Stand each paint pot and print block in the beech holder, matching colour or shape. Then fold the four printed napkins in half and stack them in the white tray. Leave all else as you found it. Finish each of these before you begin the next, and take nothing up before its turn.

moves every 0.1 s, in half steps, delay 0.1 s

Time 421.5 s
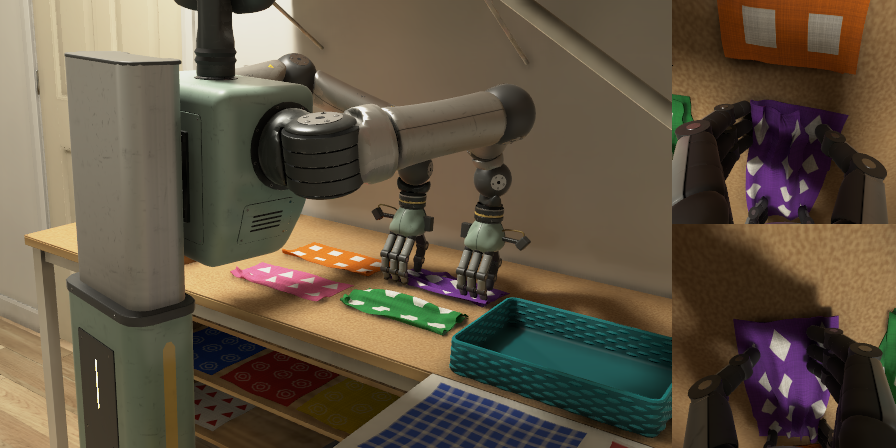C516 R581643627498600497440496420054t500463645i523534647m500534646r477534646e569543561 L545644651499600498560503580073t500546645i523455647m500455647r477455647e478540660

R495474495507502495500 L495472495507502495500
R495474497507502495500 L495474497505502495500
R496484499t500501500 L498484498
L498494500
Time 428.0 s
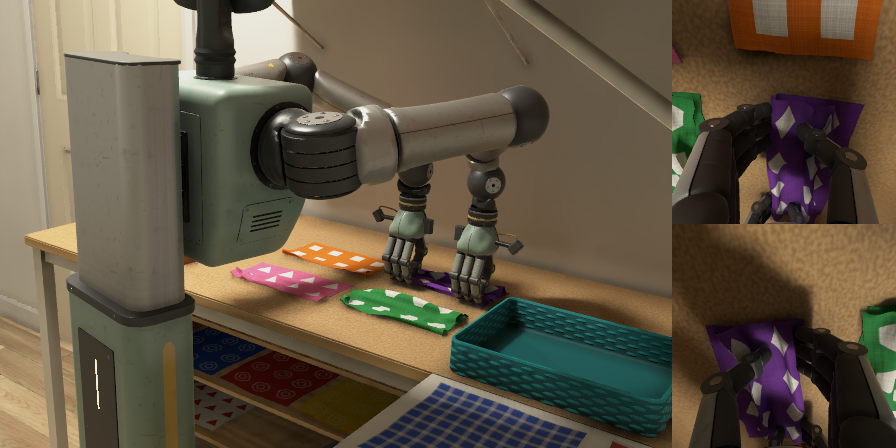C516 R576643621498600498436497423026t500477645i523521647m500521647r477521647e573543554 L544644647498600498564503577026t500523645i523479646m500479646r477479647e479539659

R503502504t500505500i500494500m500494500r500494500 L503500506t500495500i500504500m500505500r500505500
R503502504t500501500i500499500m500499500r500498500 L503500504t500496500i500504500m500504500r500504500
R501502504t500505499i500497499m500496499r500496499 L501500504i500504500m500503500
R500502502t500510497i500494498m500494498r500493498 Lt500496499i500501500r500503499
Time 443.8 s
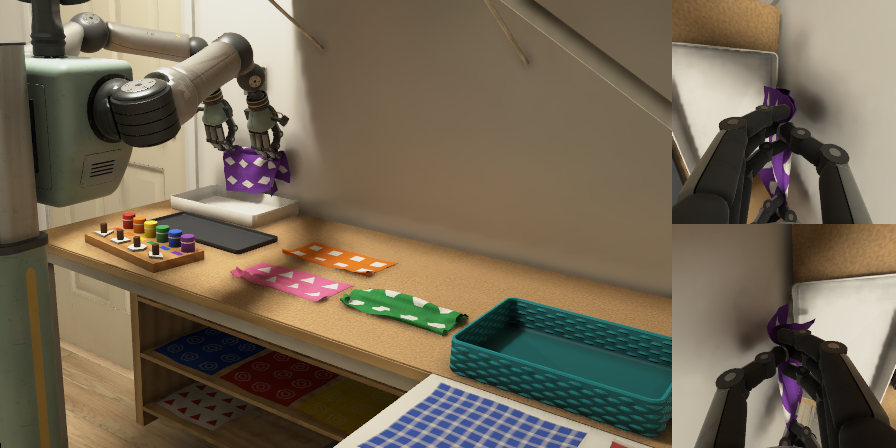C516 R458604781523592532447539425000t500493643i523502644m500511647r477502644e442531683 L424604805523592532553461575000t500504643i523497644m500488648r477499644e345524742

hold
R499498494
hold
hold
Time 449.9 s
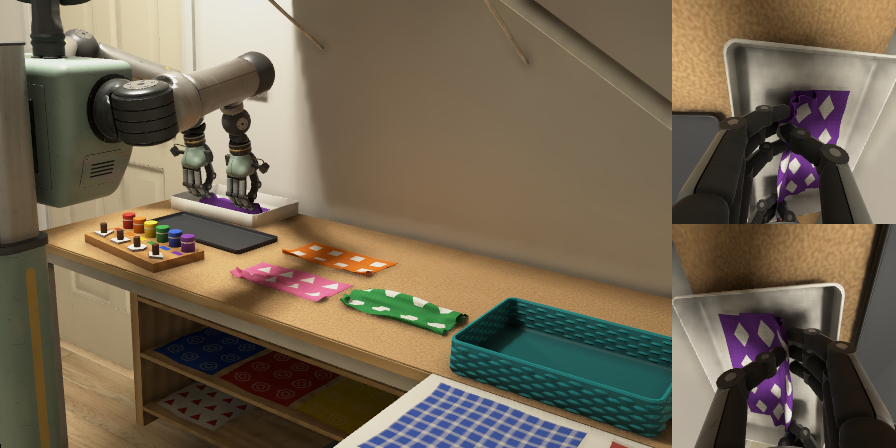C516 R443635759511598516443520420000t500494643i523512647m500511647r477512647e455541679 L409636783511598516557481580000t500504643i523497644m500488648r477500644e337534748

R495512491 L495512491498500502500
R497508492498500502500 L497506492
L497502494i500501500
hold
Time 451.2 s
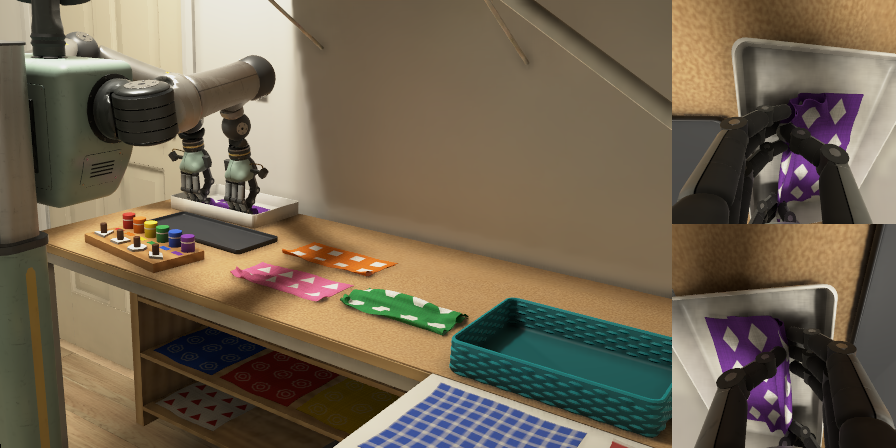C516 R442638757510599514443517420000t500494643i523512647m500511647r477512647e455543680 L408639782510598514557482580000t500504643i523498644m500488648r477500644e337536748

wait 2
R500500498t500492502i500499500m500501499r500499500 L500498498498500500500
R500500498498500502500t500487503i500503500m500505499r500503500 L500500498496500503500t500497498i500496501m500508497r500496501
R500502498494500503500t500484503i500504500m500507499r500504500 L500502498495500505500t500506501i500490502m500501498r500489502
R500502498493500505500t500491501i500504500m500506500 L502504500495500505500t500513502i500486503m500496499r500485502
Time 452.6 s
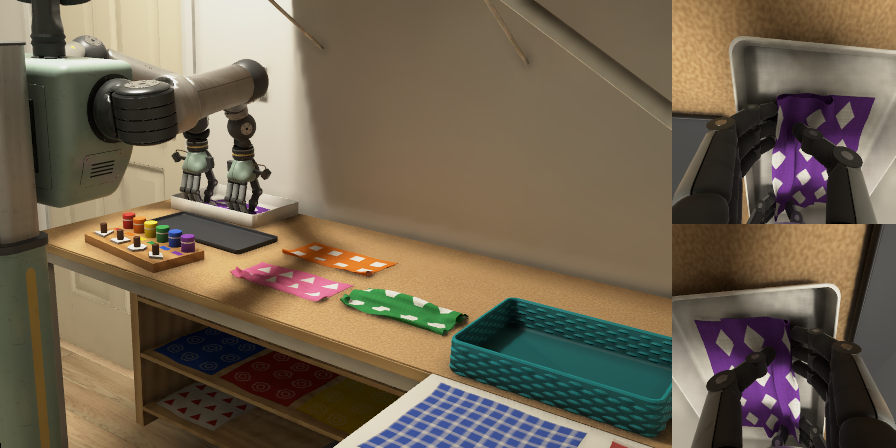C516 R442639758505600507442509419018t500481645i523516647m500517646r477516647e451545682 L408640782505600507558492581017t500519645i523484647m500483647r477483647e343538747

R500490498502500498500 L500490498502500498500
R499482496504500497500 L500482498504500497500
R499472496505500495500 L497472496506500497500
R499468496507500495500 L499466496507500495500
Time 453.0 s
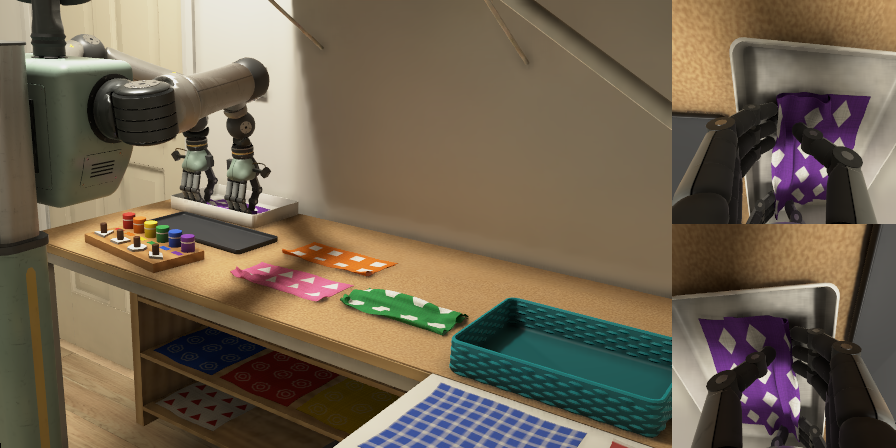C516 R442638758506599509442510419017t500481645i523516647m500517646r477516647e452544681 L408639782506599508558490581018t500519645i523484647m500483647r477483647e341537747

R502466500513500490500 L502466502515500490500
R507470507518500485500 L505472507520500485500
R510480515520500485500 L510480513520500485500
R515492520520500487500 L515490518518500487500
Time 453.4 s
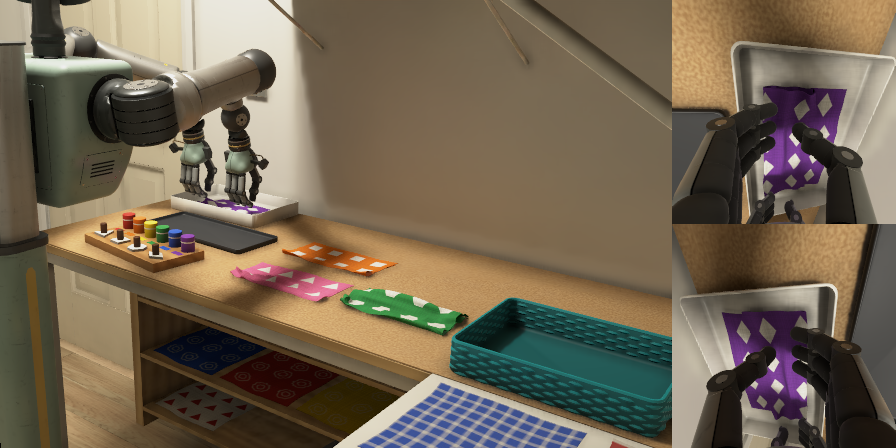C516 R443631759513597518444522421017t500481645i523516647m500517646r477516647e456539678 L409632783513597518556477579018t500519645i523484647m500483647r477483647e334532748

R519498521518500487500 L519498521516500488500
R519502521516500488500 L519504521516500488500
R517502520515500490500 L515502522515500490500
R515502518513500492500 L513502518513500490500
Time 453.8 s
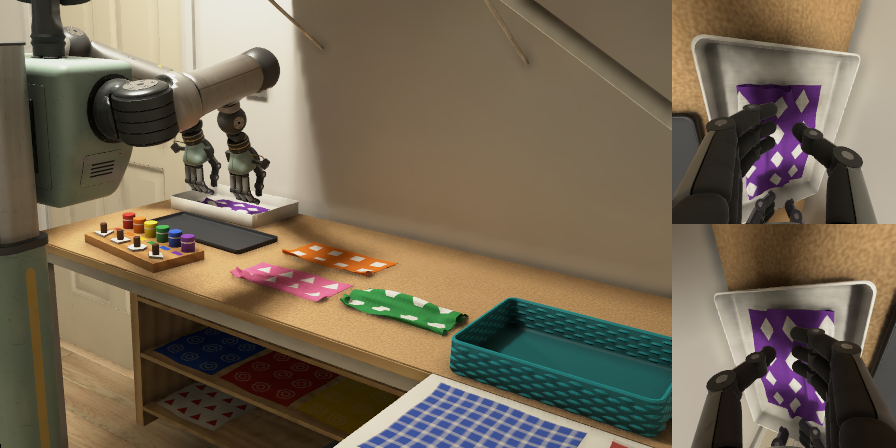C516 R447630764522592531446538425017t500481645i523516647m500517646r477516647e458538677 L413631788522593531554462575018t500519645i523484647m500483647r477483647e331533749

R510500513509500493500 L510500513511500492500
R507500507507500495500 L507500507507500495500
hold
R502500498
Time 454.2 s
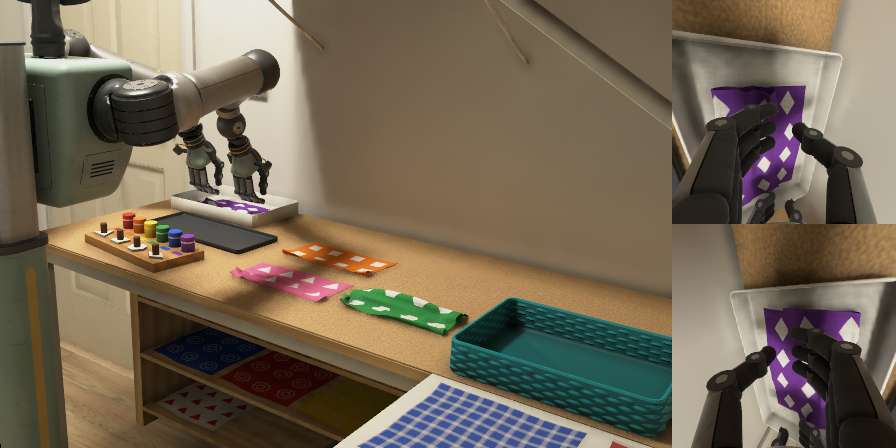C516 R450631768527588538449547428017t500481645i523516647m500517646r477516647e458539677 L416632792527589538551454572018t500519645i523484647m500483647r477483647e331535750

hold
hold
hold
R502500500t500501500i500499500m500501501r500499500 L502500502t500498501i500502500m500502500r500502500
R505502503498500500500t500505499i500497499m500499500r500497499 L507502505t500497499i500502499m500502499r500503499
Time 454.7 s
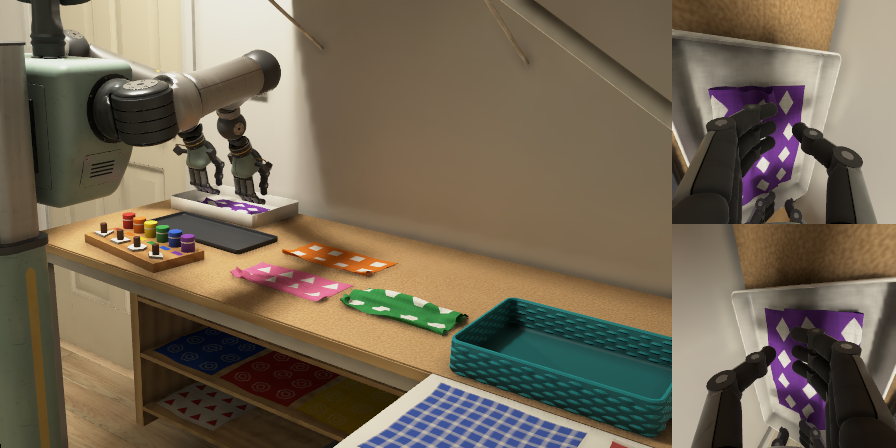C516 R450631768527588539449547428017t500481645i523516647m500517646r477516647e458540677 L416632792527588538551453572018t500519645i523484647m500483647r477483647e330535750

R505506507t500502500i500498500m500499500r500499500 L509504509498500502500t500499500i500502500m500502500r500502500
R507506507498500502500t500502499r500499499 L510504511t500498500i500501500m500501500r500501500
R507506507t500499500m500498500r500500501 L510506513498500500500t500495498i500503499m500503499r500503499
R507506509498500500500t500499500r500500501 L510506511498500500500t500499500i500501500m500501500r500501500
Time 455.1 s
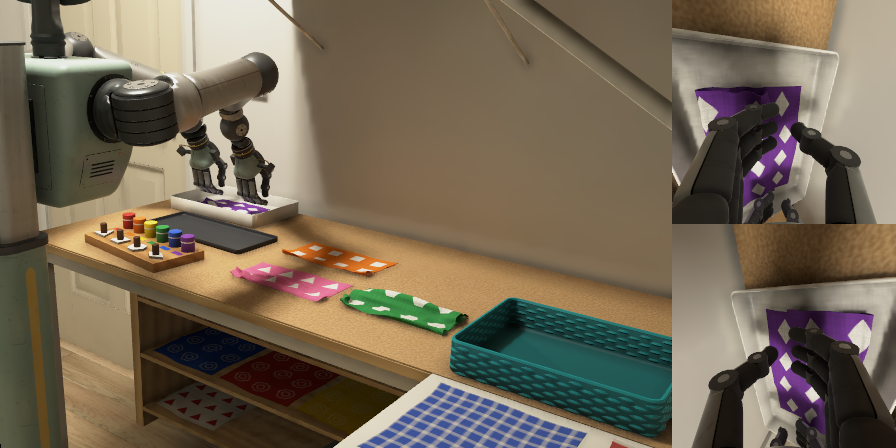C516 R451633770526589537448545428014t500484645i523514647m500516647r477514646e457541678 L418633795526589537552455573013t500516645i523486647m500485647r477485647e333536749

R507508507498500500500r500500501 L508508511498500502500i500499500m500499500r500499500
R507510505498500502500r500500499 L507510509498500502500t500502501
R504514501496500503500r500500499 L505512503496500503500m500499500r500499500
R499514496496500503500 L499514496496500503500
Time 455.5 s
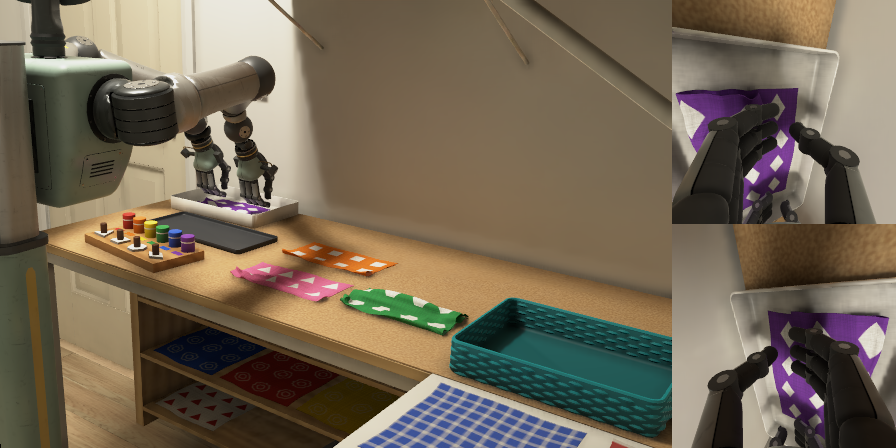C516 R453635772525590535448543427013t500483645i523514647m500515647r477514647e455543680 L420636797525590535552457573013t500516644i523485646m500485646r477485647e337538749

R495512495496500503500 L493514491496500503500
R497510494496500503500 L492512489496500503500
R497510494 L492508489
R499508494498500502500 L492506489498500502500
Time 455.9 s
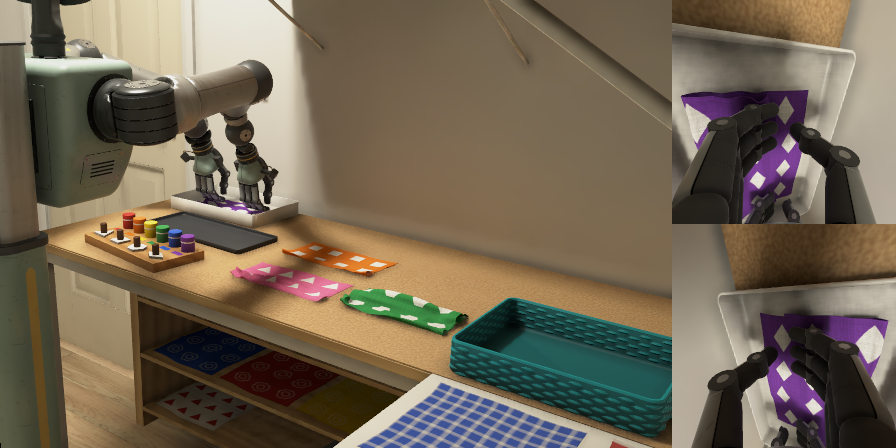C516 R452638772524592533447540425013t500483645i523514647m500515647r477515646e454545681 L418639796524592532553460575013t500516645i523485646m500485646r477485646e338540749

R499504496 L494504489
L497504490
R499500496
L498498498
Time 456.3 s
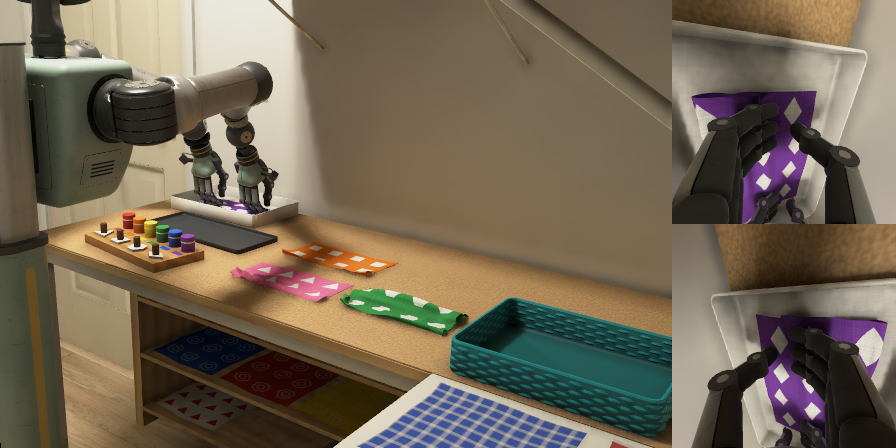C516 R452639771523592532447539425013t500483645i523514647m500515647r477515646e454546681 L417640794523592532553461575013t500516645i523485646m500485646r477485646e337541749

hold
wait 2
R500498498 L500500498
R500500498
R500504498 L499502496
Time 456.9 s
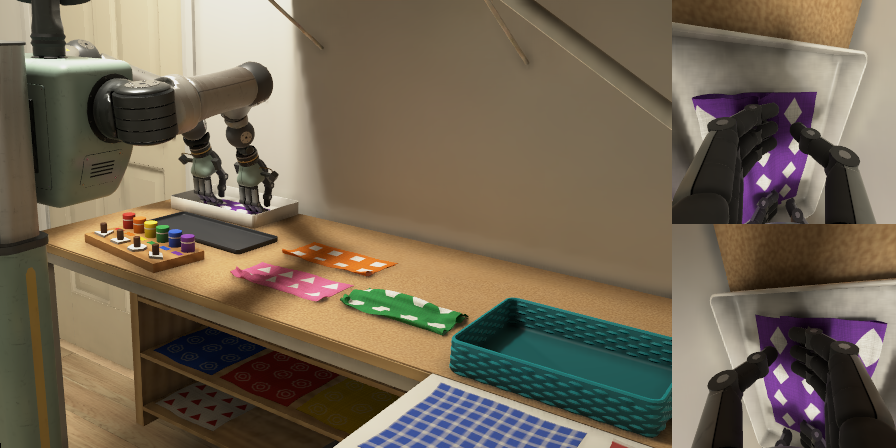C516 R452640771523592532447539425013t500483645i523514647m500515647r477515646e454546681 L417641795523592532553461575013t500516645i523485646m500485646r477485646e337541749

L499502496
R499502496 L500502498
L500502498
hold
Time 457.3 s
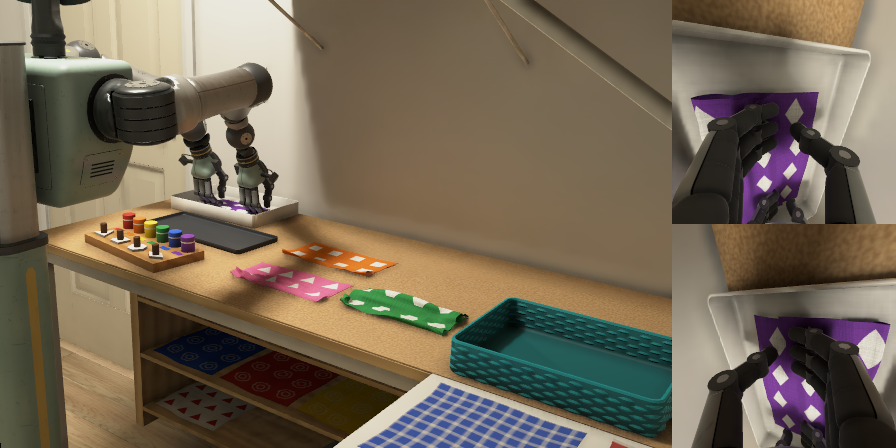C516 R452641771523592532447539425013t500483645i523514647m500515647r477515646e453547681 L417641794523592532553461575013t500516645i523485646m500485646r477485646e337541749

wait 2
R500500498
L500500498
hold
R499500496 L500500498
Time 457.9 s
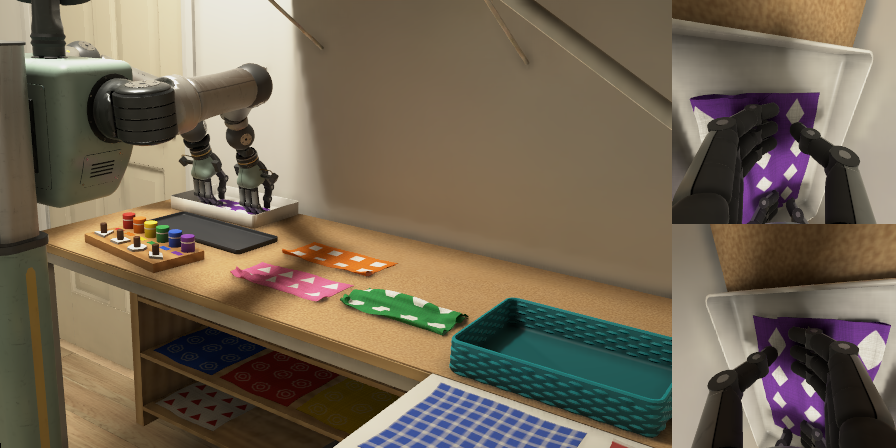C516 R452641771523592532447539425013t500483645i523514647m500515647r477515646e453547681 L417642794523592532553461575013t500516645i523485646m500485646r477485646e337542749

Ri500501500
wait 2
R502500500 L500500500
R502500502502500500500 L503500504
R505500503m500501500 L505498505502500498500
R507500505504500497500i500502500 L507498507504500497500
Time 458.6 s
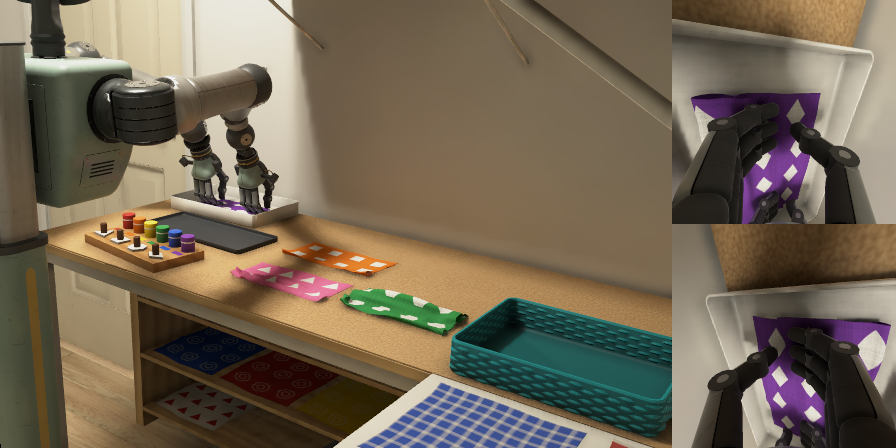C516 R452641772523592532447540425013t500483645i523514646m500514646r477514646e453548681 L418642795523592532553461575013t500516645i523485646m500485646r477486646e338542749

R507498507 L507498509504500497500
R507498507504500497500 L507498509504500497500i500500501
R507500507504500497500r500500501 L507498507504500497500
R505500505504500497500 L507498507504500497500
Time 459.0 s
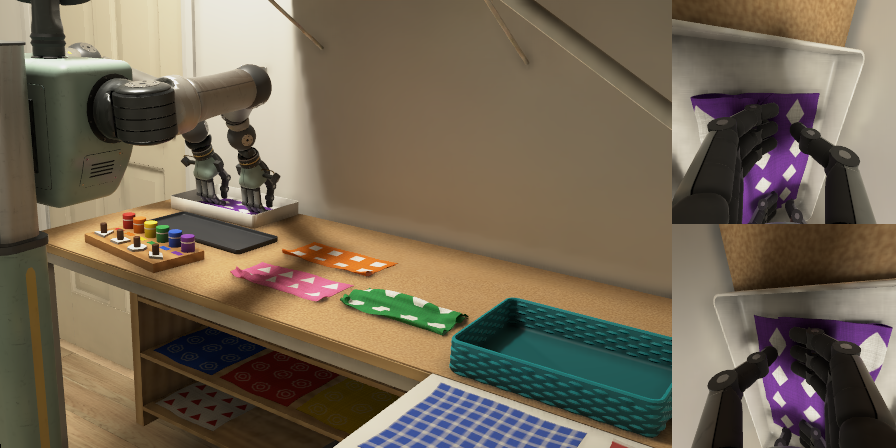C516 R454641774524591534447542426014t500483645i523515646m500515646r477514646e453548681 L419642797524591534553458574013t500516645i523485646m500485646r477486646e339543749

R505500505504500497500i500501501 L507500507504500497500
R507500505504500497500 L507500507504500497500
R507500505504500497500r500501500 L507498507504500497500
R505500505504500497500 L507498505504500497500
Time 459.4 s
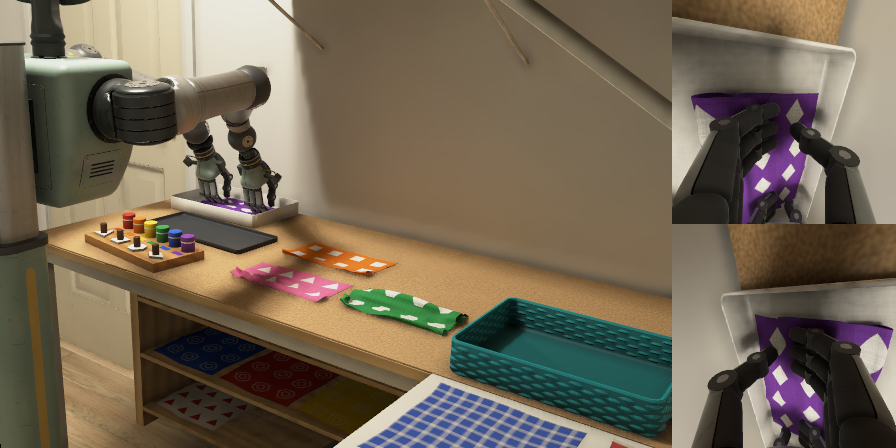C516 R455641776526589537448545427014t500483645i523515646m500515646r477514647e452549682 L421642799526589536552455573013t500516645i523486647m500485646r477486646e339543749

R505500503 L505500503e502514500
R502500502i500501501 L502500502502500498500e500516502
Rm500500501 Le500514502
R500500500502500500500r500501500 L500498500
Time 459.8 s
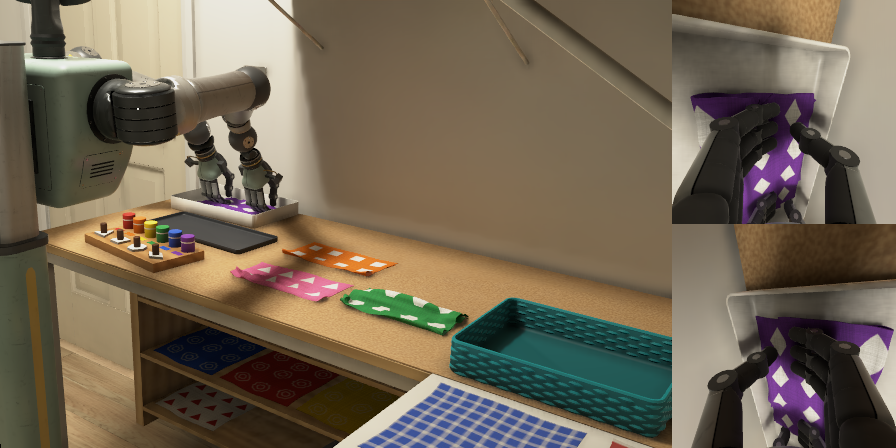C516 R456641777527589538449546428014t500483645i523515647m500515646r477514647e452549682 L422642801527588538551453572013t500516645i523486647m500485646r477486646e339545749

hold
Li500498500
Rm500501500
Rr500501500
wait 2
R499498494498500500500i500502501 L497498494500500502500
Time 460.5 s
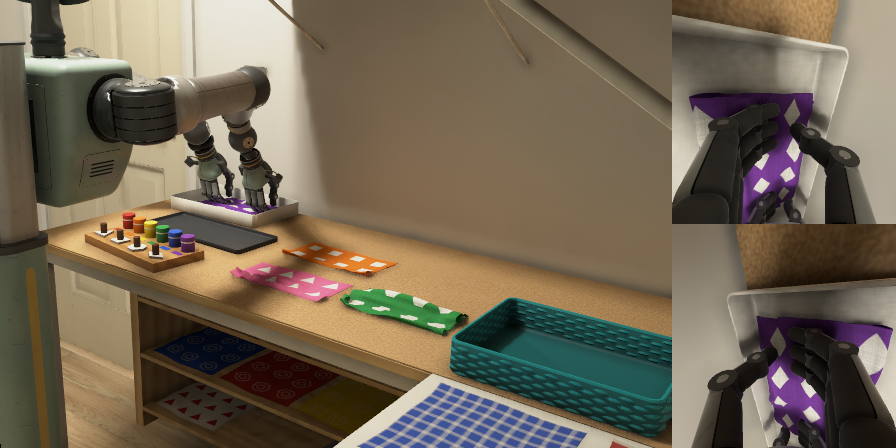C516 R456641777527588538449547428013t500483645i523514647m500514647r477514646e452549682 L422642801527588538551453572013t500516645i523486646m500485646r477486646e339546749

R497498490r500501501 L495498493498500502500
R492500489496500503500 L494498489496500503500
R490500485497500505500i500503500 L492498485494500503500
R490500485495500505500 L490498485495500505500
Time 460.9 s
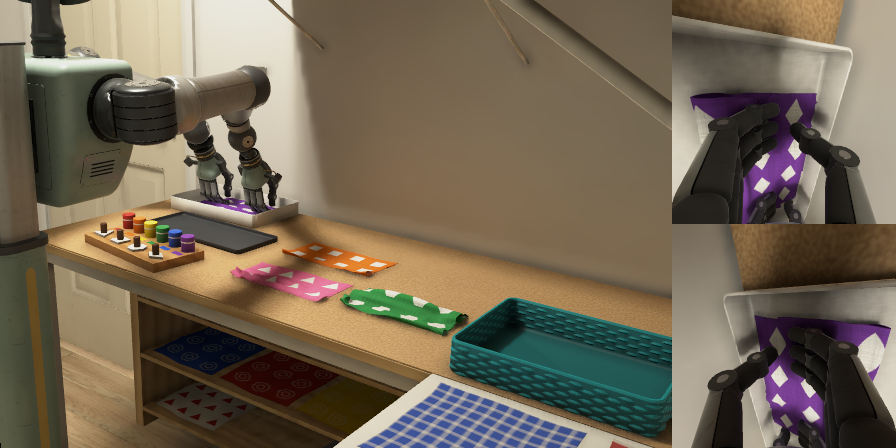C516 R455641776526589536448545427013t500483645i523514647m500514647r477514647e452549682 L421642799526589536552455573013t500516645i523486646m500485646r477486646e338545749

R492500485495500505500 L490500485495500505500
R490500485495500505500m500501500 L492500485494500503500
R491500483494500503500 L490498487494500503500
R490500485494500503500 L490498487495500505500
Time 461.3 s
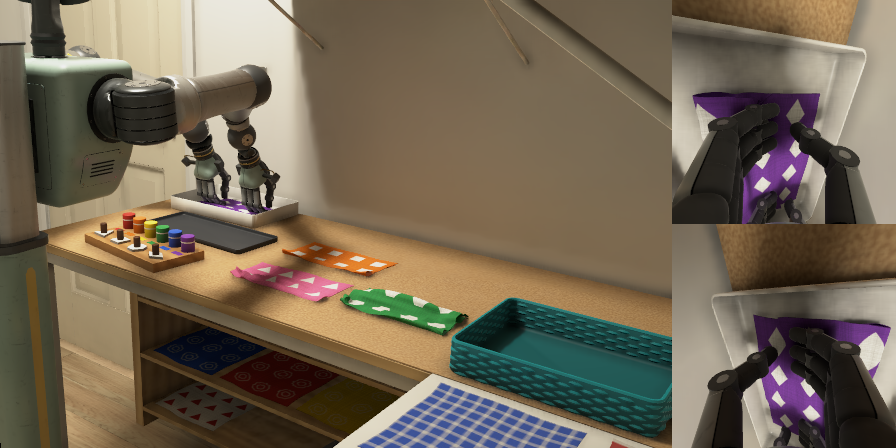C516 R453641773523592533447540425013t500483645i523515646m500514646r477514647e453548681 L419642796524592532553460575013t500516645i523486646m500485646r477486646e338544749

R490500485495500505500i500502501 L490498487497500505500
R492500487497500505500m500502500 L492500487496500503500
R494500487496500503500 L492500487496500503500
R494500489496500503500r500502500e492494503 L494498489496500503500i500498501
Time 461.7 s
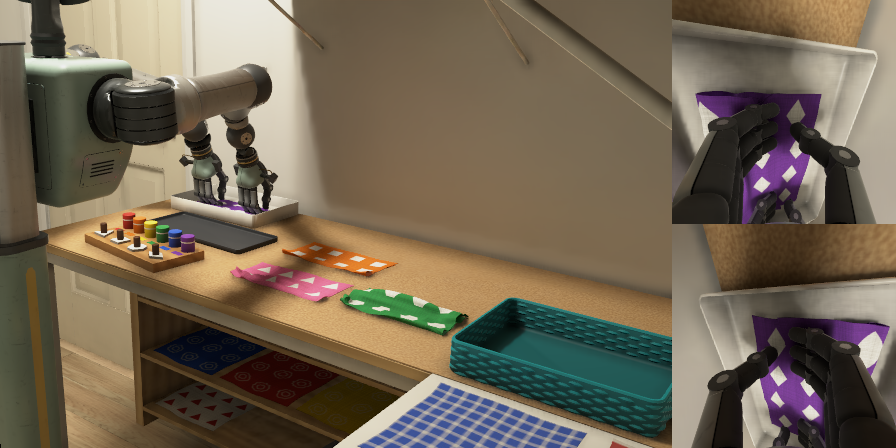C516 R451641770521593530446536424013t500483645i523515646m500515646r477514647e453548681 L417642794521593529554464576013t500516645i523486646m500485646r477486646e338544749

R497500492m500501501e491498505 L497498492
hold
R499500496
Rr500502501
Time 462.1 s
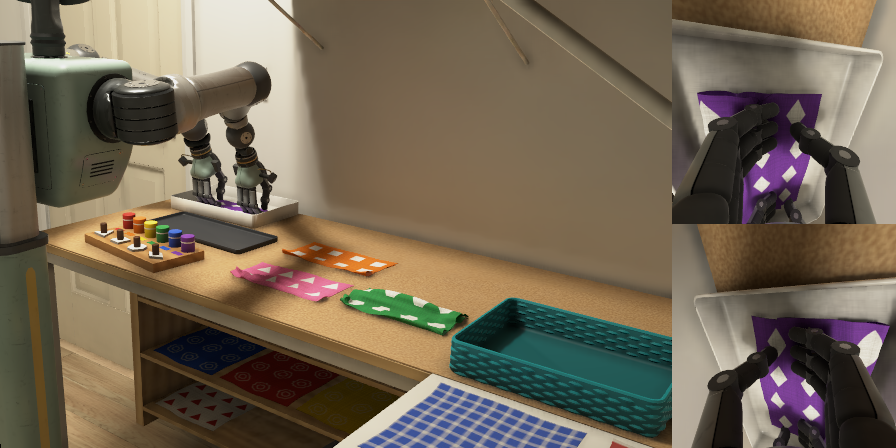C516 R450641769520594528446534423014t500483645i523515646m500515646r477515646e453546681 L416642793520594528554465576013t500516645i523485647m500485646r477486646e338543749

Ri500502501
R500498498
R500494498498500500500 L498494498498500502500
R500490498498500502500i500502501 L498490498496500503500
R502486498498500502500m500499500r500500501 L500486498i500499500
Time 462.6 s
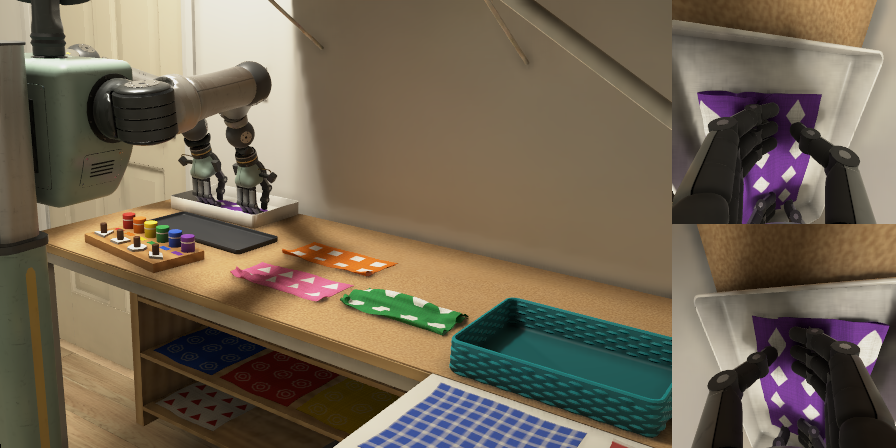C516 R450641769520594527446534423014t500483645i523515647m500515647r477516647e452546681 L416642793520594528555466577013t500516645i523485647m500485646r477486646e338543749

R501486496498500502500i500499500m500499500r500499500 L499484496498500502500i500501499
R497488496498500502500 L499486496498500502500
R500490498r500499499 L500488498
R500492498498500500500i500499499 L500494498498500500500
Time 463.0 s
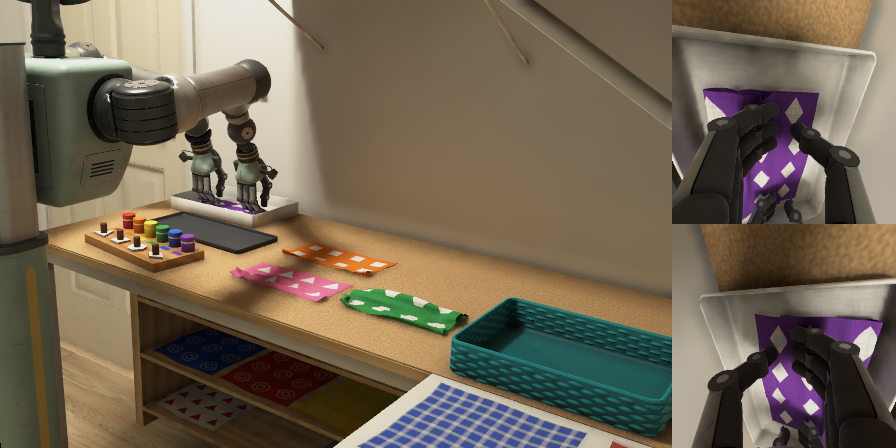C516 R450639769518595526445532423013t500483645i523516647m500515647r477516647e452545681 L416639793518595526555468577013t500516645i523485646m500485646r477486646e339542749

hold
hold
hold
hold
R497498494 L497498494 B501500500
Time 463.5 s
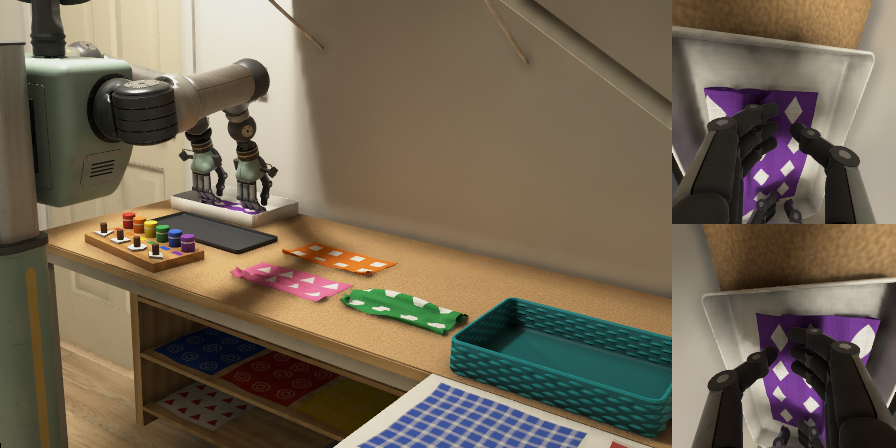C516 R450638769518595525445531422013t500483645i523514646m500514647r477515647e452545682 L416639793518595525555469578013t500516645i523485646m500485646r477486646e339542749

R495498491 L495498491 B504499500
R492498487 L490496487 B507499500
R490500483 L488498486 B510499500
R485500480 L485500482 B511498500
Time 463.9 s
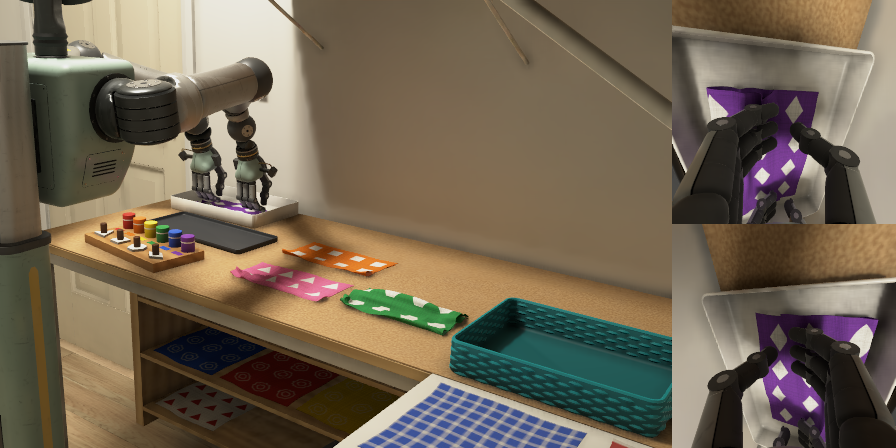C516 R450638769518595525445531422013t500483645i523514646m500514647r477515647e454544682 L416639792518595525555469577013t500516645i523485646m500485646r477486646e338541750

R483498478 L483498478 B513498500
R482498476 L480498475 B514498501
R480498477 L480498475 B514498500
R480498475 L478500477 B514498500
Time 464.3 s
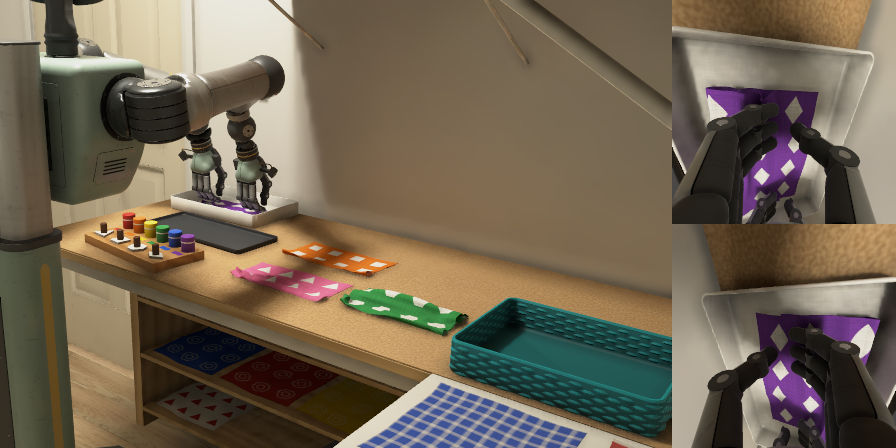C516 R450638769518595525445531422013t500483645i523514646m500514647r477515647e460543685 L416639793518595525555469578013t500516645i523485646m500485646r477486646e337540756

R482498476 L482498476 B514498500
R483498478 L485496478 B513498500
R487498480 L485496482 B511499500
R490498483 L488496486 B508499500
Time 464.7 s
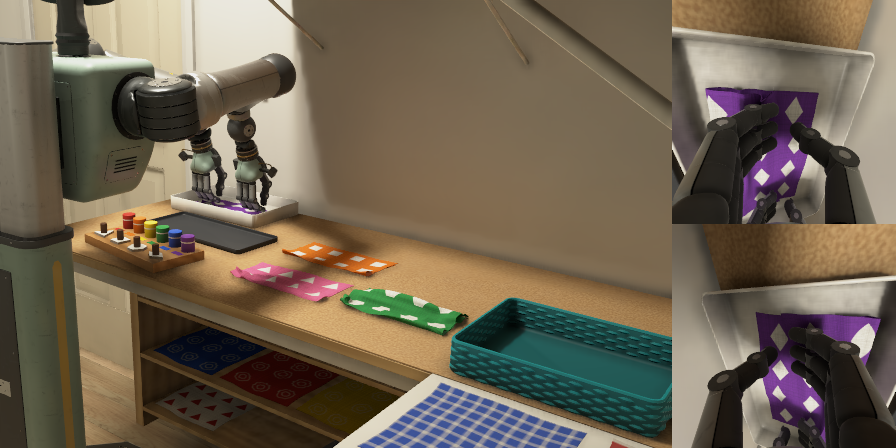C516 R450638769518595525445531422013t500483645i523514646m500514647r477515647e466542688 L416639793518595525555469578013t500516645i523485646m500485646r477486646e336539761

R490498487 L490498487 B506499500
B504499500
hold
R500498498 L500498498
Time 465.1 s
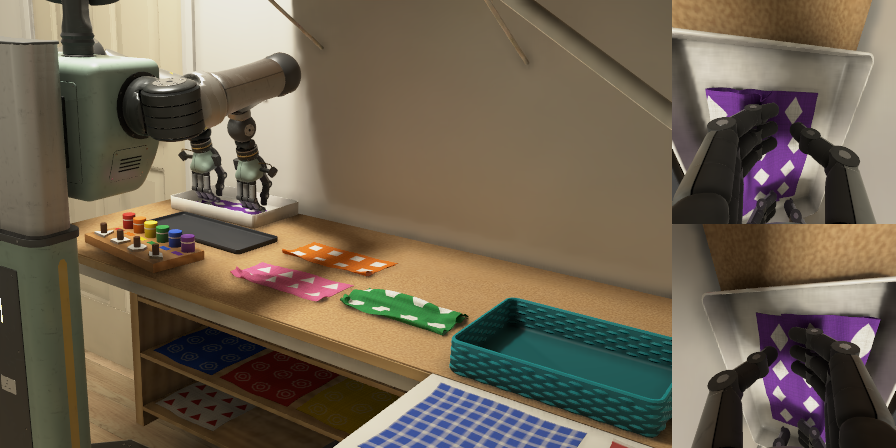C516 R450638769518595525445531422013t500483645i523514646m500514647r477515647e469542690 L416639793518595525555469578013t500516645i523485646m500485646r477486646e336539764

hold
hold
hold
R504500501494500503500t500499500i500502500m500502500r500501500 L502500502495500505500t500502500i500499500m500498500r500498500
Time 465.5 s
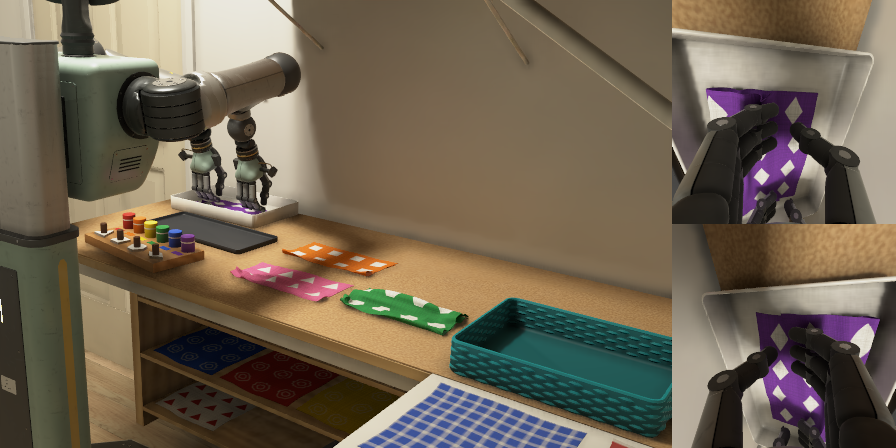C516 R450638769518595525445531422013t500483645i523514646m500514647r477515647e469542690 L416639793518595525555469578013t500516645i523485646m500485646r477486646e336539764

R508502503489500508500t500495500i500505500m500505500r500505500 L505500505491500507500t500505500i500495500m500495500r500495500
R513502504486500512500t500492500i500508500m500508500r500508500 L508502511485500510500t500509500i500492500m500492500r500491500
R515502506482500515500t500490500i500510500m500510500r500510500 L508502513482500515500t500511500i500489500m500490500r500489500
R515502508480500515500i500507500 L508502515480500517500t500512500i500488500m500489500r500488500
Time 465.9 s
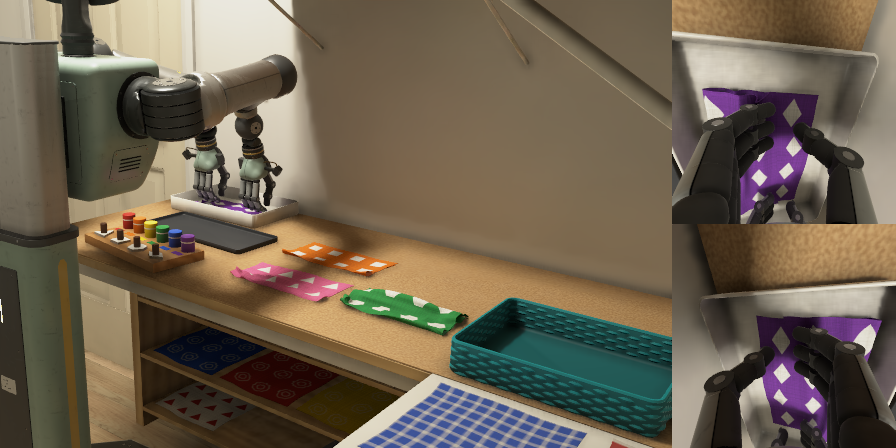C516 R452638770512598516443520420024t500478645i523520646m500520647r477520647e467543691 L417640795512598516557480580024t500522645i523480646m500480646r477480646e341540763

R515504508480500515500 L508504513480500517500t500510500i500490500m500490500r500491500
R511508505482500513500 L503508508482500515500r500494500
R504510501484500512500 L503508504485500510500
R502508498487502510500 L500508502489500508500
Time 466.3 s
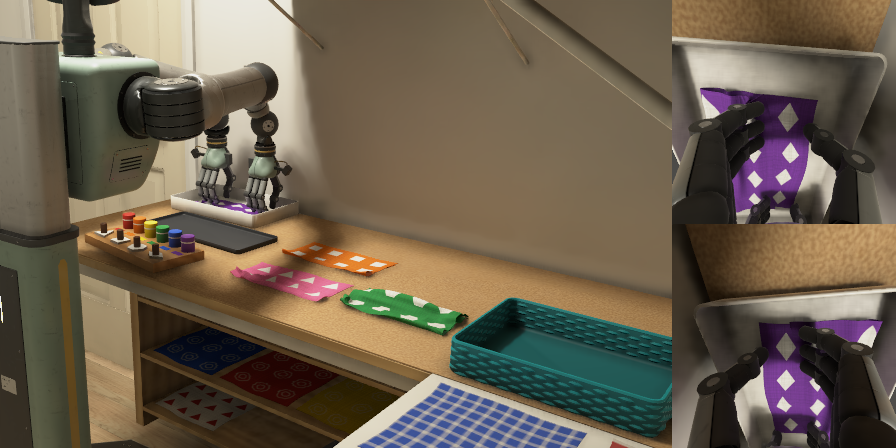C516 R455640772501600501442501418036t500473645i523525646m500526647r477526647e455548697 L418641797501600501558498581046t500532645i523469646m500469646r477469646e356543759

R498504498493500505500 L500506498493500505500
L499502496
R499496494
hold
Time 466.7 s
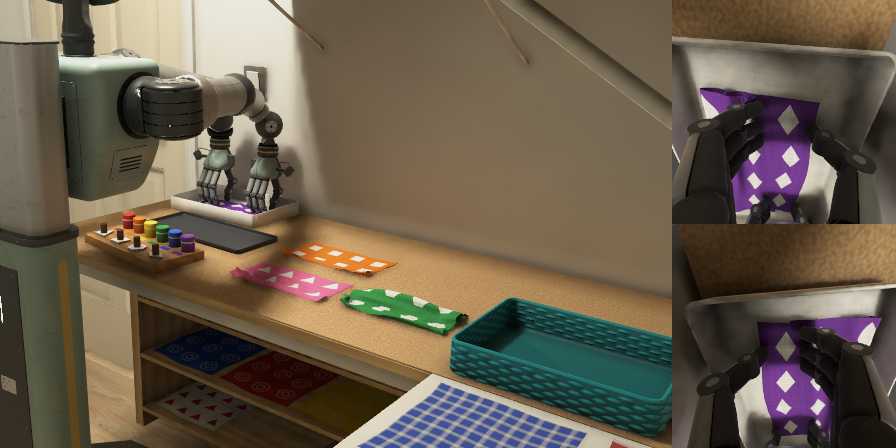C516 R454641773497600496443495418036t500472645i523526646m500526647r477526647e442555702 L418642797498600497558504581047t500533645i523468646m500468646r477468646e364546756

hold
hold
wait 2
R501498490
R500498488
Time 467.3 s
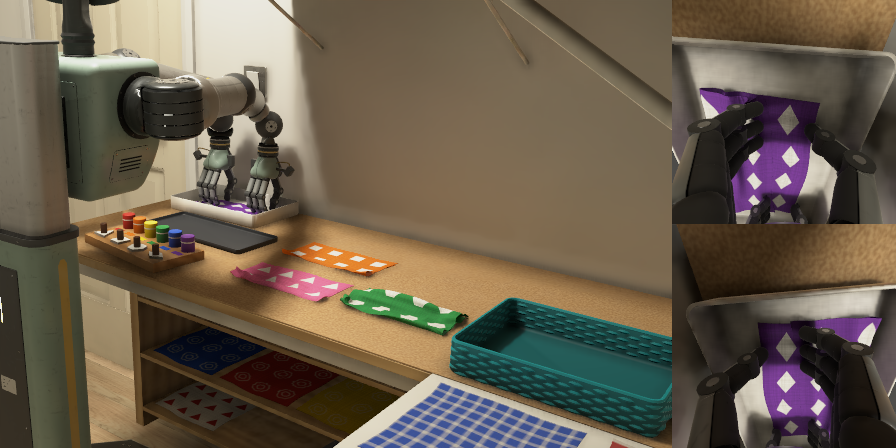C516 R455641773497600496442495418036t500472645i523526646m500526647r477526647e442555702 L418642797498600497558504581047t500533645i523468646m500468646r477468646e363546756

hold
hold
R497500492e504498499 L497500496
R497502492e506496499 L497502496
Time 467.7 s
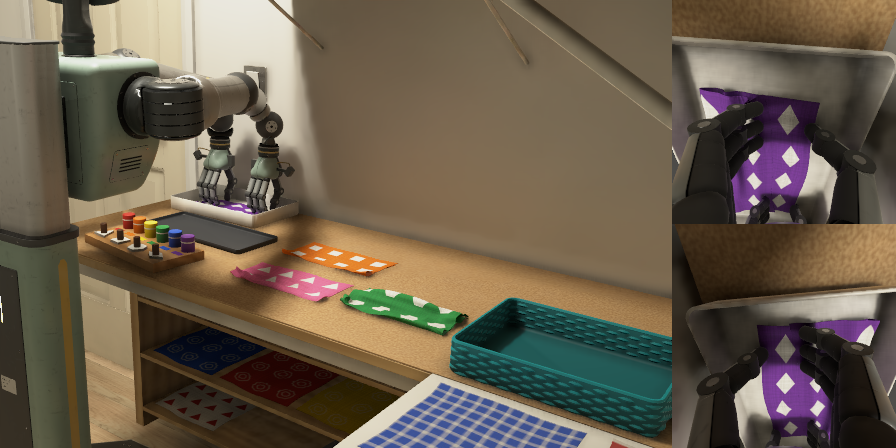C516 R455641772497600496442495418036t500472645i523526646m500526647r477526647e444554701 L418642797498600497558504581047t500533645i523468646m500468646r477468646e363546756

R501502494e502498500 L499504496
R501504494
L500502498
R499504492 L498502498
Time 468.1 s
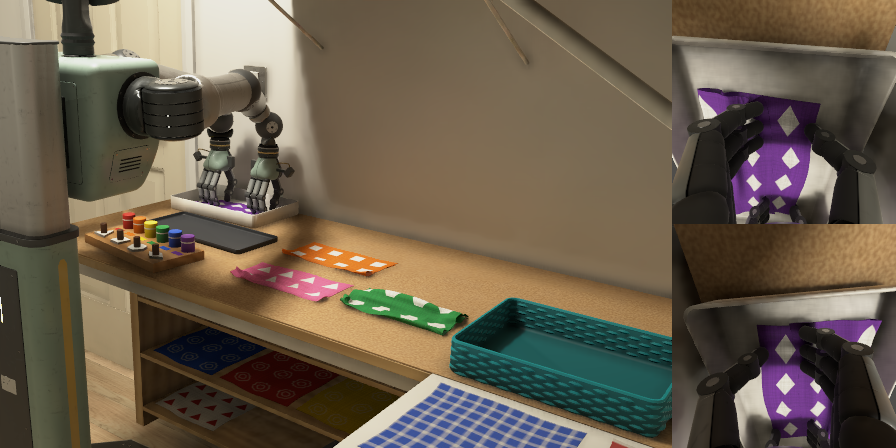C516 R455642772497600496442495418035t500473644i523526646m500526647r477526647e445552701 L418643797498600497558504581047t500533645i523468646m500468646r477468646e364546756

L497502496
Rt500499501
hold
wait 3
Rt500498501 Lt500501500
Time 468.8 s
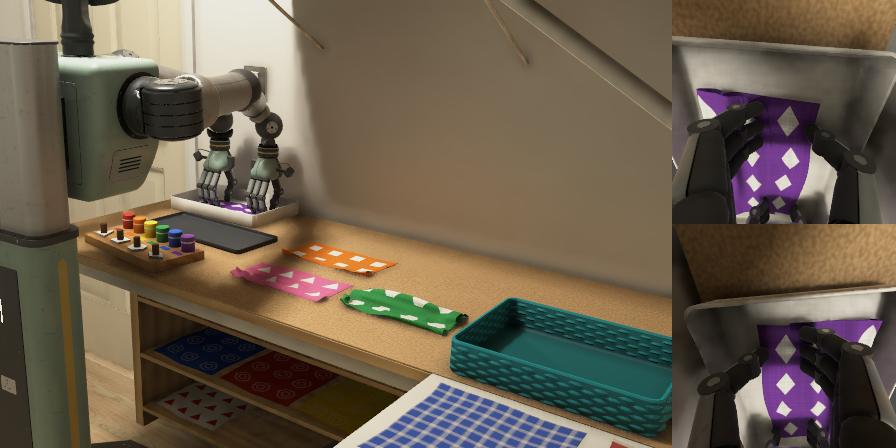C516 R455642772497600496442495418035t500473645i523526646m500526647r477526647e446552701 L418643797498600497558503581047t500533645i523468647m500468646r477468646e364547756

R499502492 Lt500501501i500500501
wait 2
R499504494t500503500i500497500m500496500r500496500 L500502500t500497500i500503500m500503500r500503500
R501502496t500505500i500495500m500494500r500495500 L502502502498498502500t500495500i500506500m500504500r500505500
R502502498t500505500r500495500 L502502502t500495500m500504500
R502502498t500505500i500495500m500495500r500495500 L502502502t500495500i500506499m500504500r500505500
